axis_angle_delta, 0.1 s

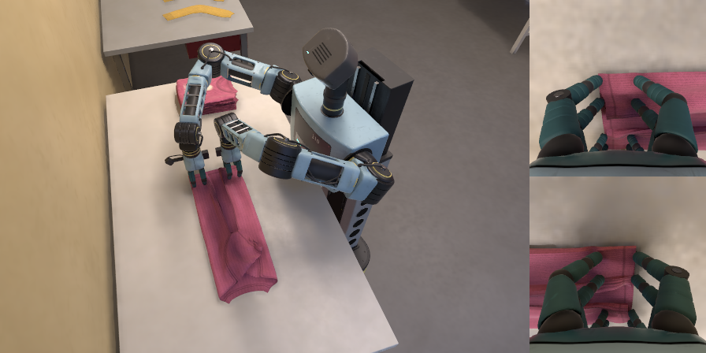R 449 -195 18, 0 0 -100, -20 -98 0, 39, tips 19 -28 131, 19 28 131, -19 28 131, -19 -28 131. L 324 -170 18, 0 0 -100, 20 98 0, 40, tips 19 28 131, 19 -28 131, -19 -28 131, -19 28 131. Base. Camera 620 645 1057, -29 -55 -78, -88 47 0

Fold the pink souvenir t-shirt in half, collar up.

right position: 0.0 0.0 -0.2; rotation: -0.46 0.88 -0.11 0.1; gripper: 4.0; thumb: 0.0 0.1 0.0; index: 0.0 0.0 0.0; middle: 0.0 0.0 0.0; ring: 0.0 0.0 0.0
left position: 0.0 0.0 -0.4; rotation: -0.97 0.24 -0.07 0.1; gripper: 4.0; index: 0.0 0.0 0.0; middle: 0.0 0.0 0.0; ring: 0.0 0.0 0.0
base: 0.0 0.0 0.0
